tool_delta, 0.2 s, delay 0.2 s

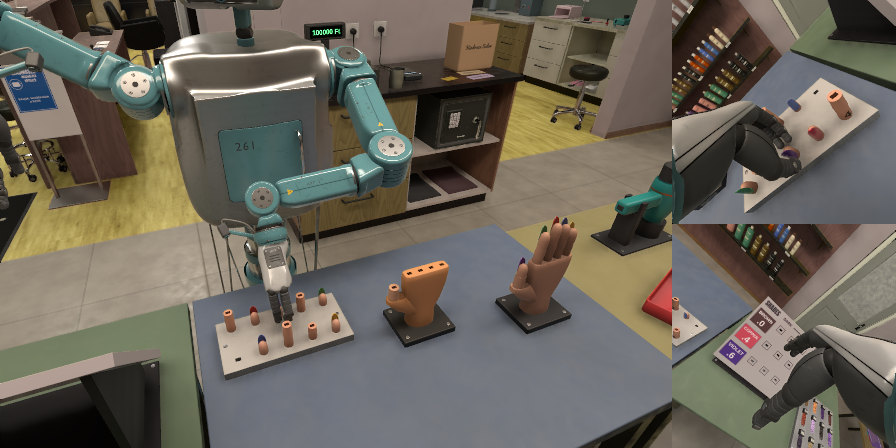R -489 274 527, 0 100 0, 36 0 -93, 96, tips 15 -12 123, 21 106 124, 4 106 125. L -125 593 579, 0 100 -1, -36 1 93, 29, tips 15 -25 124, 21 -68 125, 4 -68 125. Base. Camera 1431, -1 56 83, 100 1 0

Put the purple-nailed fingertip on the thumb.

R500500500 L500500502500500500491t500495500i500505500m501505500
